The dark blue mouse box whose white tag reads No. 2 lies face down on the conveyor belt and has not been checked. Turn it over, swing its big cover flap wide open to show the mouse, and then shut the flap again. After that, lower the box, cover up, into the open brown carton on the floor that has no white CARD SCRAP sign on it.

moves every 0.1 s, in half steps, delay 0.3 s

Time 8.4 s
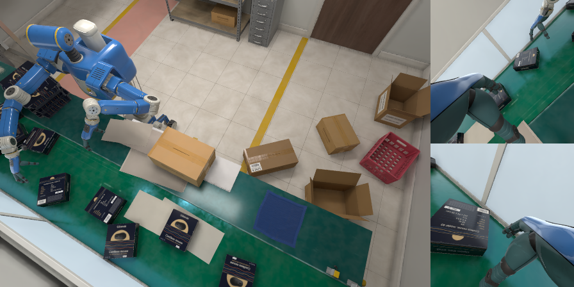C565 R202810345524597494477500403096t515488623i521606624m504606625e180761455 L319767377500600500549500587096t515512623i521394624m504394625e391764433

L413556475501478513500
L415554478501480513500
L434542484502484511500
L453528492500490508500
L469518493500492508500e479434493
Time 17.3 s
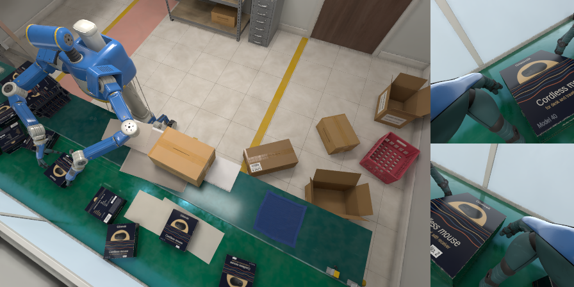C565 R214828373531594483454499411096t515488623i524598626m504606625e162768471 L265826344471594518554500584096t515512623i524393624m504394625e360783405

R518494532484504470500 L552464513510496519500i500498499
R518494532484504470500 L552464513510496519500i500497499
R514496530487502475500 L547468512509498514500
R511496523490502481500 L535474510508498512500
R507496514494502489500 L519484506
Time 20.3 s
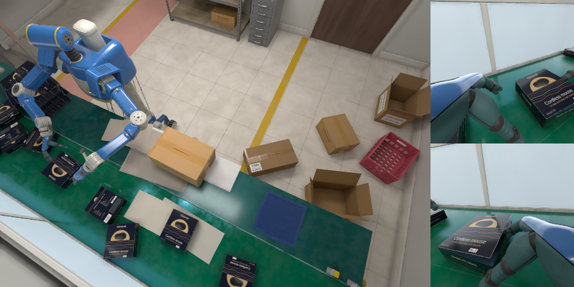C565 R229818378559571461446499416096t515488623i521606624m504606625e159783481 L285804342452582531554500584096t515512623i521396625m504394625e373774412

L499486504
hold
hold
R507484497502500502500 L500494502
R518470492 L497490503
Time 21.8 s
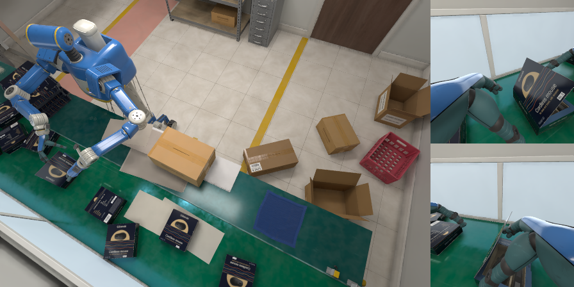C565 R252790363552578466446500416096t515488623i522606624m504606625e180762455 L282795344451581532554500584096t515512623i521396625m504394625e373770411

R582518450506500511500e619492462 L528526486506500510500e497524503
R576528453506500511500e623496471 L536538477507500514500e495534505
R566540461506500511500e616488482 L540554476509500516500e491542504
R557544465506500511500e615482490 L540564476511500517500e483552504
R540536476504502509500e594492500 L535568479511500517500
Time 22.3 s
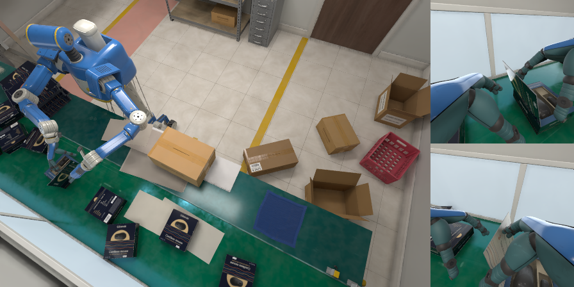C565 R274791350545585471446500416096t515488623i522606624m504606625e208757444 L286799341446576535554500584096t515512623i521396625m504394625e373775412

R519518490 L528564486511500517500
L516540493
R495498505 L502514500
L497496503
hold
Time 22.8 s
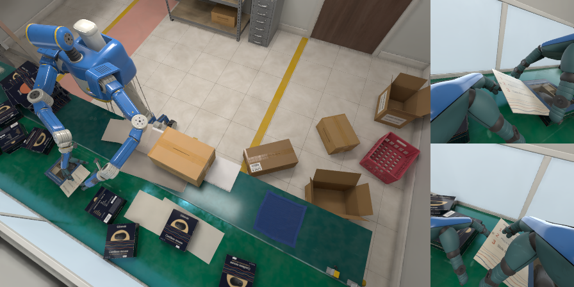C565 R284800343538589475446500416096t515488623i522606624m504606625e226755443 L295815336435564542554500584096t515512623i521396625m504394625e368786413

hold
hold
R493490505 L495482505498500498500
R486482509e484484501 L488466508495500493500
R473470519499498496500e457472499 L478442516490500488500e507490495
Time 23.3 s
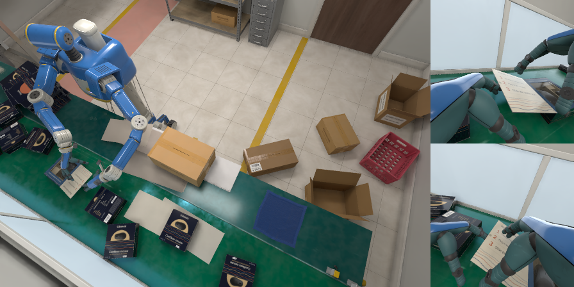C565 R284800343539589475446500416096t515488623i522606624m504606625e226755443 L295816336435564542554500584096t515512623i521396625m504394625e368786413

R462462526495498493500 L466426523489500483500e519454496
R447456536494500490500 L454416533489500483500e522432494
R435458545494500490500 L444418539491500486500e516430491
R424464551494500490500 L435426545492500488500e504452491
R417474554494500489500 L428436548494500490500e493462484
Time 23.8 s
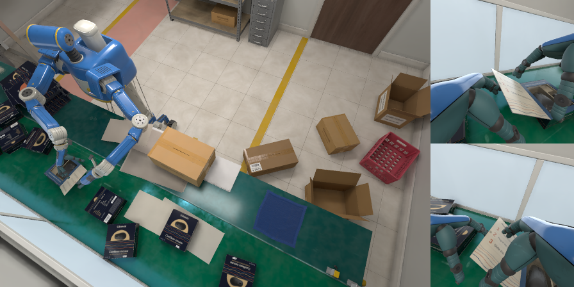C565 R277793347542587473446500416096t515488623i522606624m504606625e211750443 L289803339443573537554500584096t515512623i521396625m504394625e372777412

R414488557494500489500 L421450553493500492500
R414502559494500489500 L416464556493500492500
R414518557494500489500 L414478559494500490500
R416530556494500489500 L412492559494500490500
R421546553492498488500 L414508559494500490500
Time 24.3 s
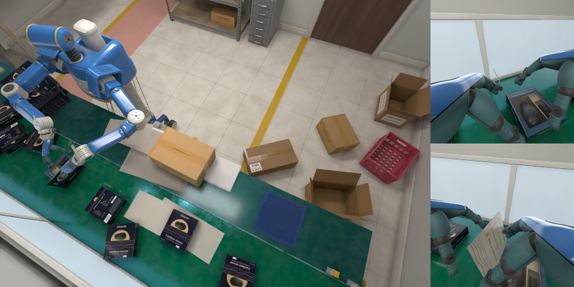C565 R257788360550580468446500416096t515488623i522606624m504606625e183750453 L271789351450580532554500584096t515512623i521396625m504394625e371767409

R426558550492498488500 L416520556494500490500
R433568545492500488500e441576567 L426526550494500490500
R443572539494500489500 L440526540493500492500
R454574533 L461516528495500493500
R462568526498500498500 L480500516495500495500
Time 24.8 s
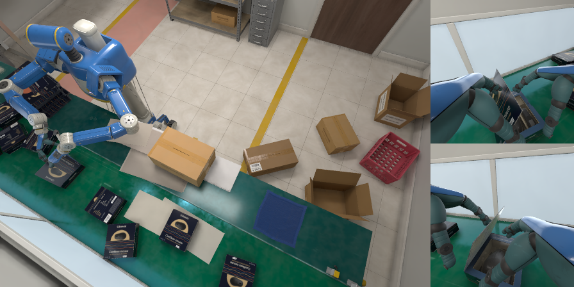C565 R238800373558573463446500416096t515488623i522606624m504606625e163762469 L250792364457586528554500584096t515512623i521396625m504394625e361769402

R471560520 L506488499497500495500
R476554517502500502500 L525482487497500495500
R483540513503500505500 L538480477497500495500
R485528511503500505500 L542486476497500495500
R488518510503500505500 L542492476497500495500
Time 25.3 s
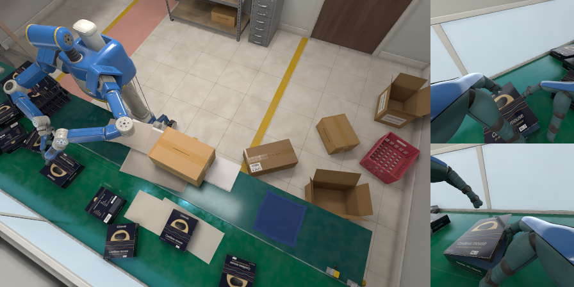C565 R229818379560571462446500416096t515488623i522606624m504606625e157774479 L247793366461589525554500584096t515512623i521396625m504394625e358769400

R488512510503500505500 L540498478497500495500
R488508508503500507500 L538502477
R488506508505500507500 L534510475497500495500
R484504497511498517500 L524526462495502495500
R481502486517496526500 L513546450493502492500
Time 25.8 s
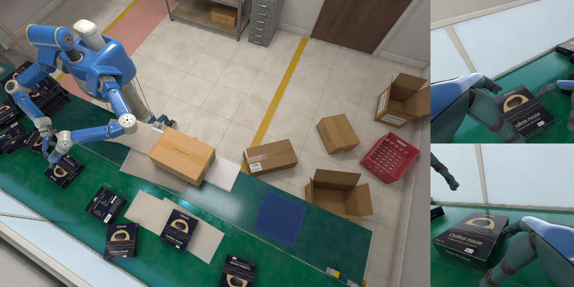C565 R225823381556574464446500416096t515488623i522606624m504606625e156775481 L257792360465591523554500584096t515512623i521396625m504394625e363766403

R478502479520494533500 L507560440494502490500
R476504477519494535500 L507564440494500490500
R477504475520494533500 L504570444494500490500e470526487
R479504475516494528500 L504578454493500492500
R483506476510496519500 L500586471
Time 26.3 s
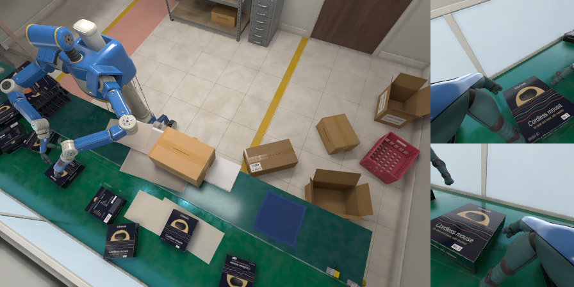C565 R220826377540589476449500414096t515488623i522606624m504606625e160765473 L262804347471594519555500583096t515512623i521396625m504394625e360770402

R484510478 L498590491498500498500
R490506481 L496574501
R492504488 L495548505
L497522503
L499504504
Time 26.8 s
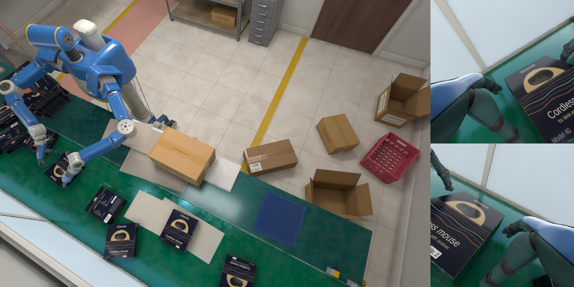C565 R215828371527595485452500413096t515488623i522606624m504606625e165761466 L262825340475595518555499583096t515512623i521396625m504394625e355779401

hold
R500498502
hold
R502498500 L497496503
R507496497500500502500 L492496507
R514496493 L485496511
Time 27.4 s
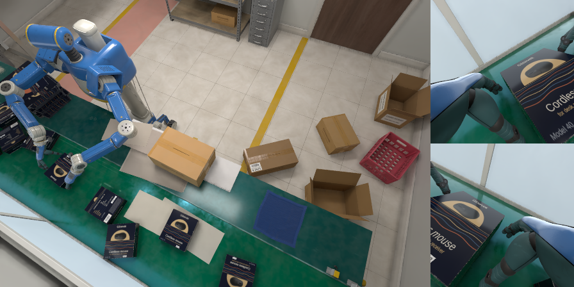C565 R215829370527595485451500413096t515488623i522606624m504606625e166761466 L262829340475595517555500583096t515512623i521396625m504394625e355780402

R519496488 L481496514498502500500
R519498488 L481498514
R516498491500502500500 L483498513
R513490499 L490490510
R511476504 L495476513
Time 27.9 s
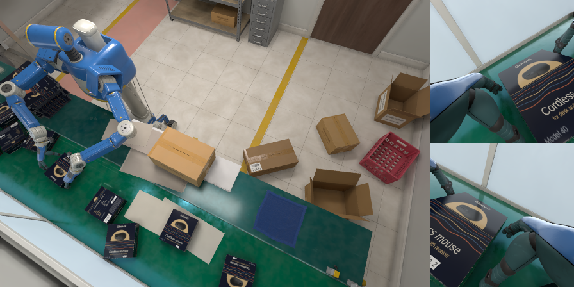C565 R218829368527595485452500413096t515488623i522606624m504606625e169761463 L259829342475595517556500583096t515512623i521396625m504394625e354781401

R514456513 L502456517
R516436522i503500500 L509436526i503498499
R524424532 L515424536i504498499
R530420541i504500500 L521420545
R536424551 L527424553i505496499e544452516
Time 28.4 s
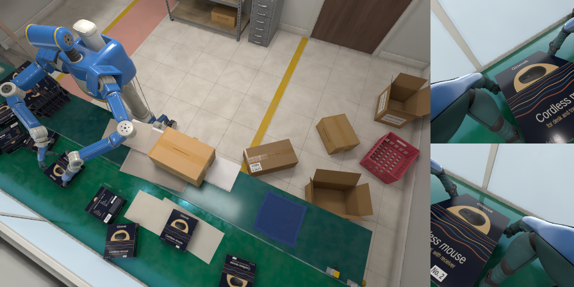C565 R220824368526595485450500413096t515488623i519606624m504606625e169758463 L259824344475595516555500583096t515512623i518395624m504394625e356778401

R540430560i505501500 L532430562e547446520
R547440567i505502500 L536438569i506496499
R550448572i506501500 L541448574
R553460575 L545458577i506499500
R552474573 L543472577
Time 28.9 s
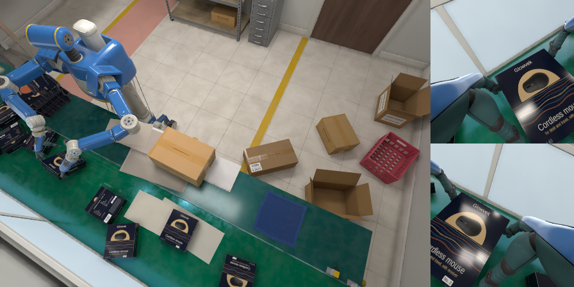C565 R227807380526595484449499414096t515488623i519605624m504606625e165747466 L266807355475595516555500584096t515512623i519394624m504394625e368766406

R549486568i506499501 L538484572i505501500
R544496561i506498501 L533496566i505502501
R536502551i506497501 L525502555i505503501
R527504536 L516504540i505504502
R513504523 L511502523i505505502
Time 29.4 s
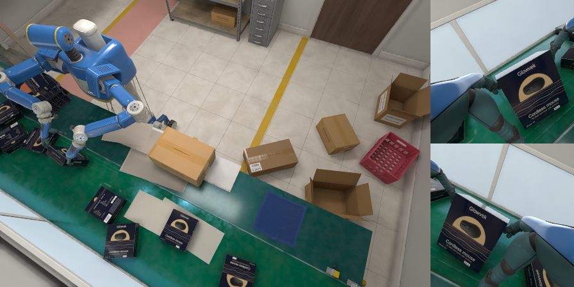C565 R238800397526595484449499414096t515488623i520608623m504606625e165743467 L277799372475595515555501584096t515512623i521391623m504394625e381749419

R499502516i506497501 L511502506
R484498515 L513500497i505504502
R475492521502496500500i503498501 L517500489
R468484526503498503500i499500501 L515496487499502496500
R465476529503498505500i496501500 L508494490497500495500i497498499
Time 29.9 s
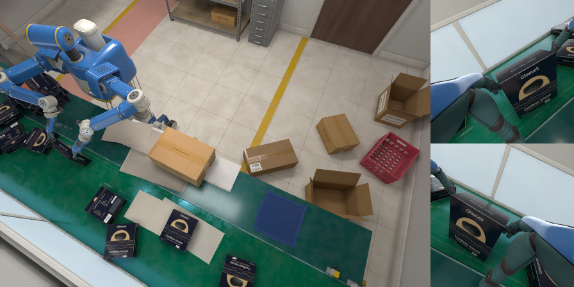C565 R241800404526595484450499414096t515488623i524605624m504606625e164743468 L282800377474595516555501584096t515512623i524395624m504394625e383739424

R465472529503498507500i496501500e481468533 L500494492497500495500i496496499
R467468532503500507500 L495494493497500493500i496496499
R467466532505500507500 L494494490495500493500
R465464531505500507500 L494494490495500493500
R460462532505500507500i499502499 L492494490493498492500
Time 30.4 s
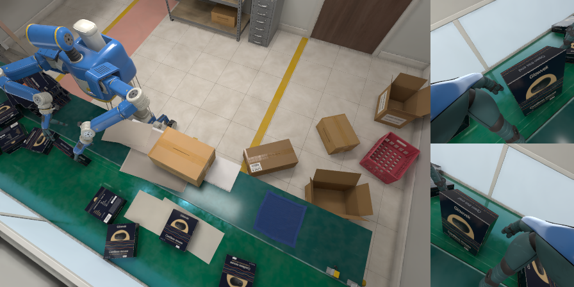C565 R233796410523596486451499413096t515488623i522605625m504606625e159737476 L284800374477596515556500583096t515512623i523396625m504394625e383741424

R459460536505500507500 L491494492493498492500
R457458538505500507500 L490494492493500492500
R457456540504500509500 L492494490495500493500
R455454539506502510500 L490494490494500490500
R452452543506502510500 L490494488494500490500
